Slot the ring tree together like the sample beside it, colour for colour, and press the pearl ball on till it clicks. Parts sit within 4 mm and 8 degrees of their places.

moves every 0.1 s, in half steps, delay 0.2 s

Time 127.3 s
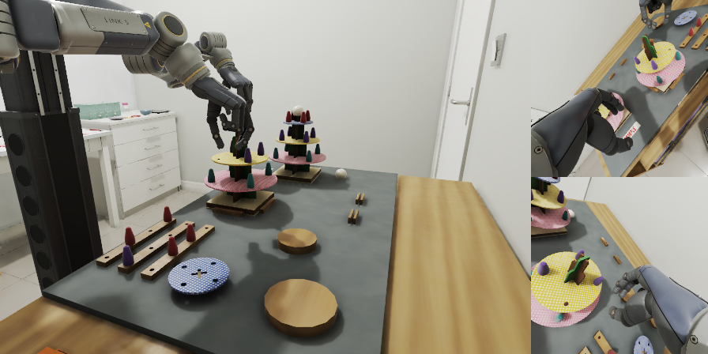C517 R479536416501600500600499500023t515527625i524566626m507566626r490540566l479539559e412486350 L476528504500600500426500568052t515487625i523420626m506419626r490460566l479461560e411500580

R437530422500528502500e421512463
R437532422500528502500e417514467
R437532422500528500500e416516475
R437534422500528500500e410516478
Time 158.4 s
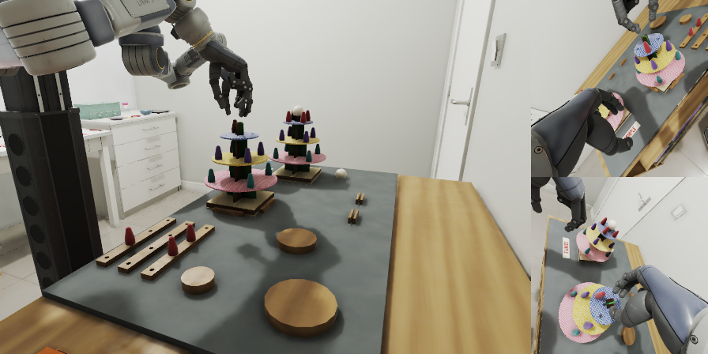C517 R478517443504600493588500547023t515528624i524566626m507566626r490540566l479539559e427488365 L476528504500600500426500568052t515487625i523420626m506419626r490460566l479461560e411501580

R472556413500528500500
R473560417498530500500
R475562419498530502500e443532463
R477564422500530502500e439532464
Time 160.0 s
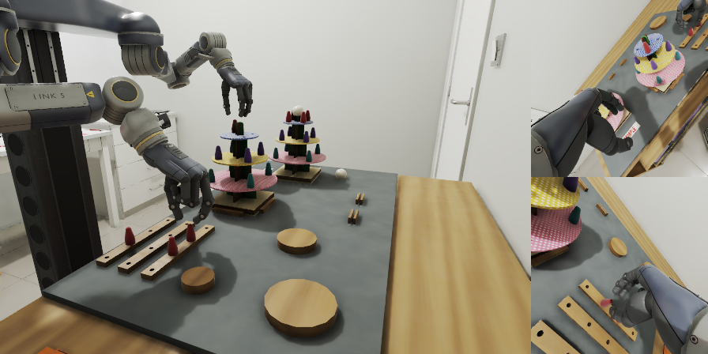C517 R463564389498600491598500481023t515528624i524566626m507566626r490540566l479539559e383515341 L476528504500600500426500568052t515487625i523420626m506419626r490460566l479461560e411501580

R498510500
R498524502
R498532502
R500530500t500504500i500494500m500495500
R498526500t500505500m500494500
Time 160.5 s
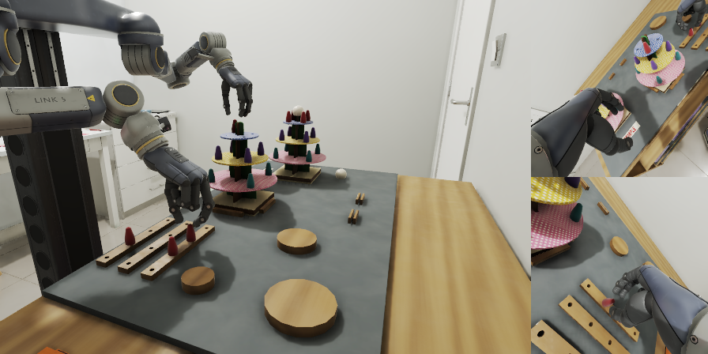C517 R463567389498600491598500482023t515528624i524566626m507566626r490540566l479539559e383516342 L476528504500600500426500568052t515487625i523420626m506419626r490460566l479461560e411501580

R498518500t500505500i499493500m500494500
Rt500505500i499493500m500494500
Rt500504500i500493500m500494500
R498500500t500502499i500498499m500499499
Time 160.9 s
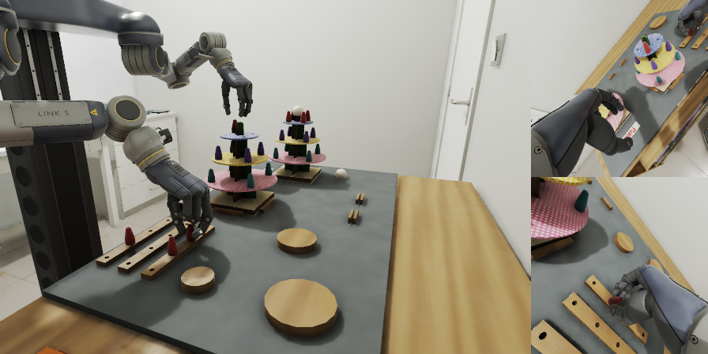C517 R463572389498600491598500482014t515532624i524561626m507561626r490540566l479539559e382519343 L476528504500600500426500568052t515487625i523420626m506419626r490460566l479461560e411501580

Rr500500499l500500499
Rr500500498
Rl500500498
hold
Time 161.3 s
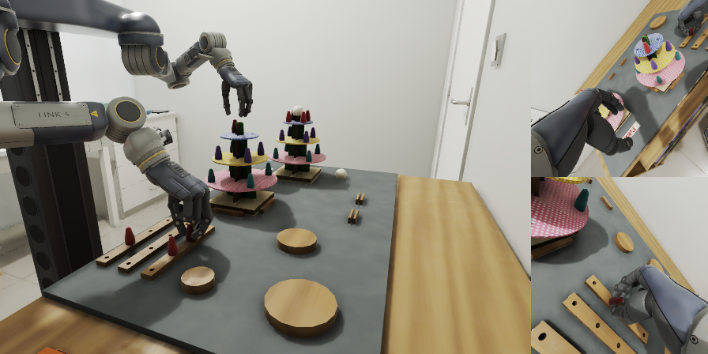C517 R463573389498600491598500482011t515532624i524558626m507559626r490540566l479539559e382520343 L476528504500600500426500568052t515487625i523420626m506419626r490460566l479461560e411501580

hold
R498482500
R500462504502502500500e512482495
R508442521500510500500e544478502
R519430538500516500500e573480514
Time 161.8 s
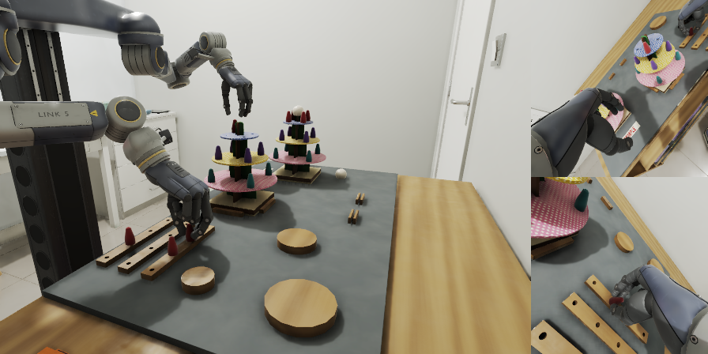C517 R463571389498600491598500481011t515532624i524558626m507559625r490540564l479539557e382519343 L476528504500600500426500568052t515487625i523420626m506419626r490460566l479461560e411501580

R527424555500520500500e598480529
R531422561500524500500e611476542
R532422565500528500500e615470556
R532424567500528500500e611464566
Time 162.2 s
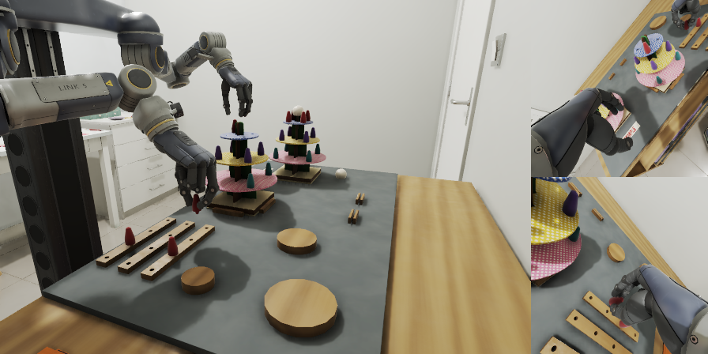C517 R467557397497600492596500471011t515532624i524558626m507559625r490540564l479539557e396515345 L476528504500600500426500568052t515487625i523420626m506419626r490460566l479461560e411501580

R532426569500530500500e604456575
R534428569500530500500e595432579
R534428571500530500500e584398578
R534428571500528500500e569390582
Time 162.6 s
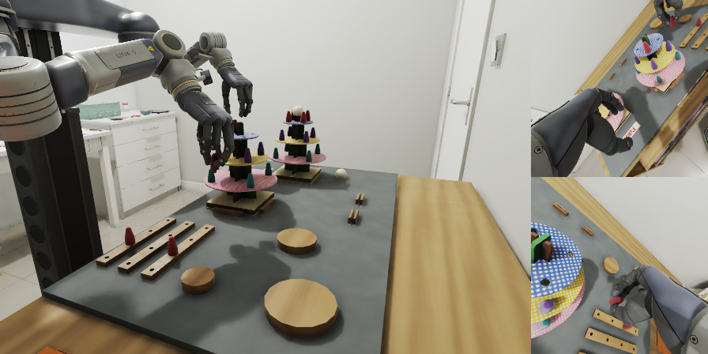C517 R475541411495600493587501451011t515532624i524558626m507559625r490540564l479539557e420507359 L476528504500600500426500568052t515487625i523420626m506419626r490460566l479461560e411501580

R534430573500528498500e552394589
R536438573500528498500e538396596
R536448573500526500500e525408601
R534462571500522500500e515430600
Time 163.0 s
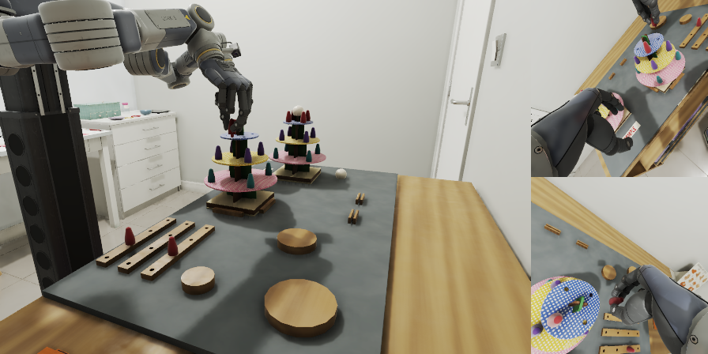C517 R483525428494600494574500433011t515532624i524558626m507559625r490540564l479539557e435484378 L476528504500600500426500568052t515487625i523420626m506419626r490460566l479461560e411501580

R527490557500516498500e509458581
R521520538500512498500e507486559
R510538519500510498500e507510535
R501544506e507522515
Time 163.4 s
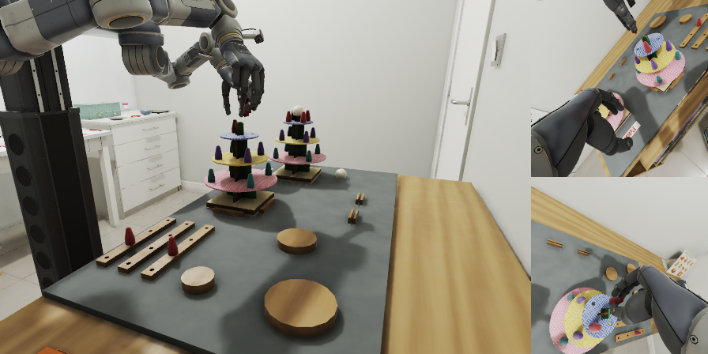C517 R490518443493600495562500422011t515532624i524558626m507559625r490540564l479539557e439469398 L476528504500600500426500568052t515487625i523420626m506419626r490460566l479461560e411501580

R498530500500502500500
hold
hold
hold
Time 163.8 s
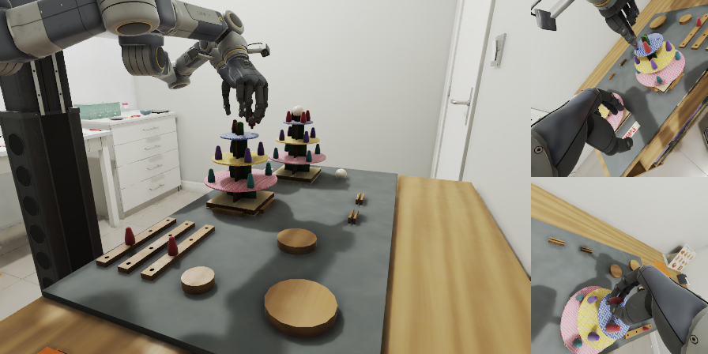C517 R492526446493600495558500418011t515532624i524558626m507559625r490540564l479539557e440471403 L476528504500600500426500568052t515487625i523420626m506419626r490460566l479461560e412501580

R496498498
hold
R496504496
R496510496
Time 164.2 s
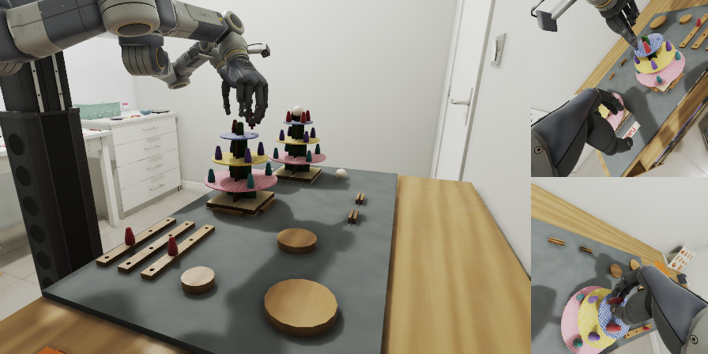C517 R492526446493600495558500419011t515532624i524558626m507559625r490540564l479539557e440472403 L476528504500600500426500568052t515487625i523420626m506419626r490460566l479461560e412501580

R496514498
R496512500
R496512500
R496510500
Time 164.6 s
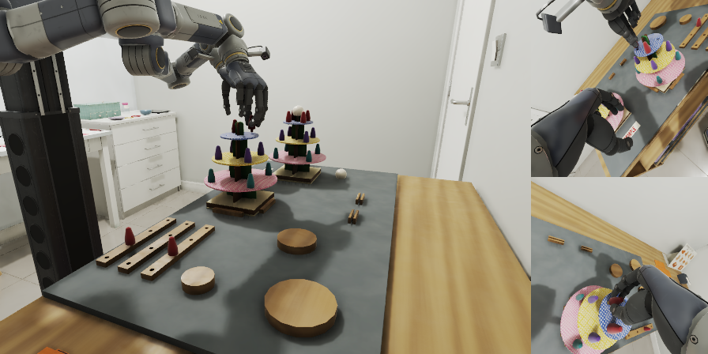C517 R492528445493600495558500419011t515532624i524558626m507559625r490540564l479539557e440473402 L476528504500600500426500568052t515487625i523420626m506419626r490460566l479461560e412501580

R496506498
hold
hold
hold
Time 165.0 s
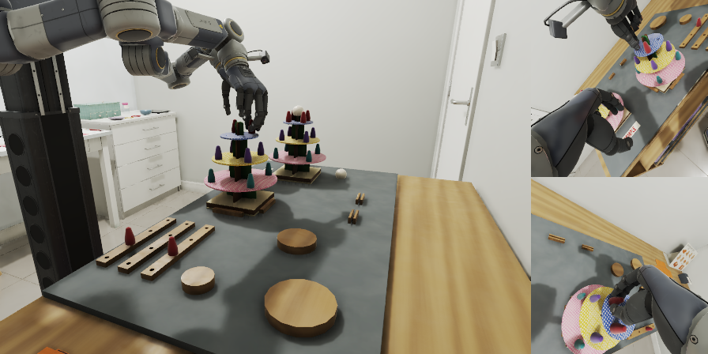C517 R491530446493600495558500419011t515532624i524558626m507559625r490540564l479539557e440474402 L476528504500600500426500568052t515487625i523420626m506419626r490460566l479461560e412501580

Rt501501500
Rt499500500i500499500m500499500
Rt500498500i500502500m500502500
Rt500497500i500503500m500504500
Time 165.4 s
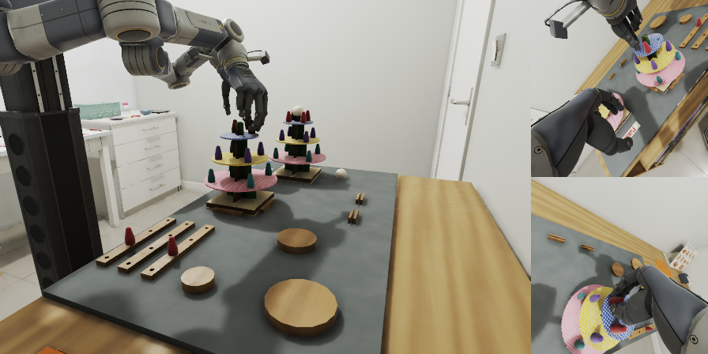C517 R491530445493600495558500419011t515532624i524558626m507559625r490540564l479539557e440474402 L476528504500600500426500568052t515487625i523420626m506419626r490460566l479461560e412501580

Rt500496500i500505500m500505500
Ri500507500m500505500r500500501l500500501
Rt500499500i500505500
Rr500500501l500500502
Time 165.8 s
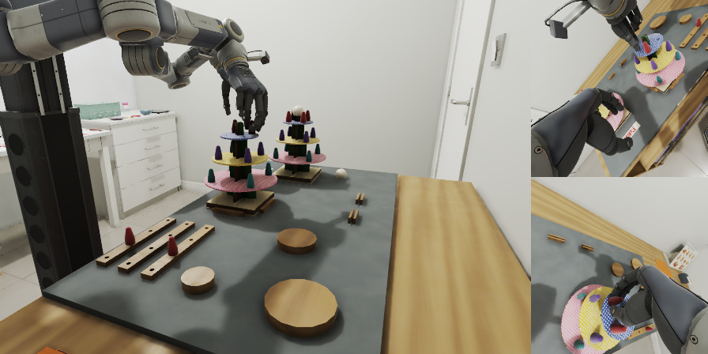C517 R491530445493600495558500419018t515529624i524561626m507563625r490540564l479539557e440474402 L476528504500600500426500568052t515487625i523420626m506419626r490460566l479461560e412501580

Rr500500501
hold
R498486500
R498462500
R495450493
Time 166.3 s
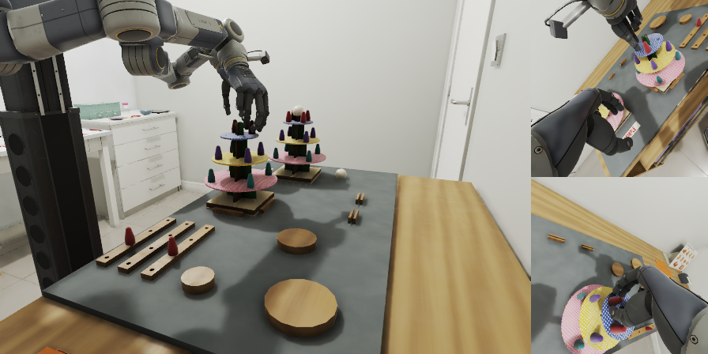C517 R491530445493600495558500419023t515528624i524566626m507566625r490540566l479539559e440474402 L476528504500600500426500568052t515487625i523420626m506419626r490460566l479461560e412501580

R489456483502498498500e492470481
R477474462502492498500
R466498433500488498500
R455522414502486500500
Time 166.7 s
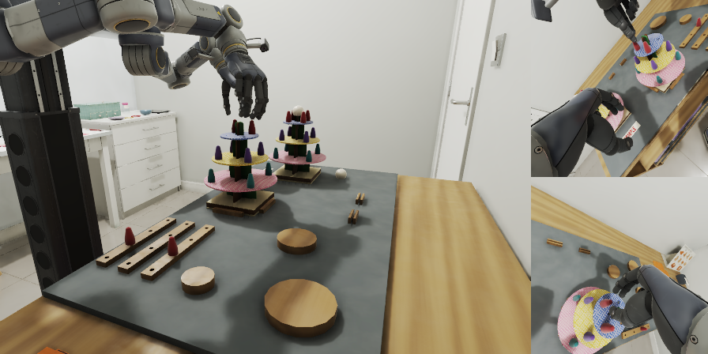C517 R491522444494600495559500419023t515528624i524566626m507566625r490540566l479539560e439469400 L476528504500600500426500568052t515487625i523420626m506419626r490460566l479461560e411501580

R454534408502484498500e460504390
R452540407502482498500e449504393
R452544409502480498500e443510401
R454548412502480498500e434516404
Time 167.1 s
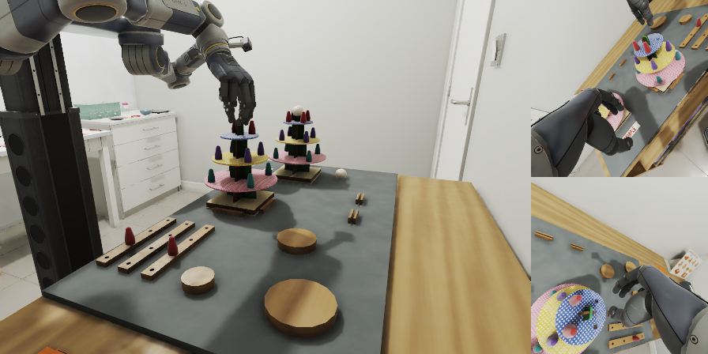C517 R484524430495600496565500424023t515528624i524566626m507566625r490540566l479539560e433468379 L476528504500600500426500568052t515487625i523420626m506419626r490460566l479461560e411501580

R454548412502480498500e424518407
R456550412502480498500e414522410
R456552412502480498500e407522421
R455554414502480498500e398524429
